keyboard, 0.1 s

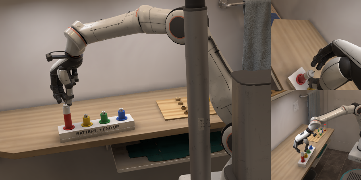R -310 477 1394, 0 100 0, -61 0 80, 34, tips 21 39 176, 34 94 178, 9 95 177, -14 59 87, -31 56 79. Camera 639, -3 31 95, 100 8 0

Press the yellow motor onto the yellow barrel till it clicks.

> d4 r5 w3 e1 ring 0 0 2
